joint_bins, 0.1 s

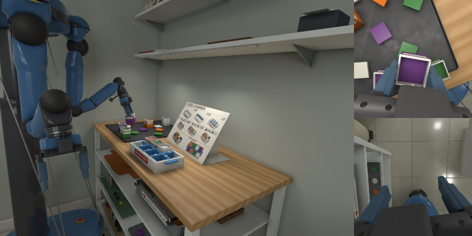R joints 50 -6 128 0 -104 0, 309 -488 925, 20 -24 -95, -76 -65 0, 94. L joints 32 -11 139 9 -110 -32, 362 350 957, 34 3 -94, -7 -100 -6, 56. Torso joints 700. Base. Camera 563 -1026 1232, 9 97 -20, 99 -8 6

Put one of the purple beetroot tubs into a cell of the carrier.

128 128 128 128 128 128 255 112 134 123 127 126 135 124 128 128 128 128
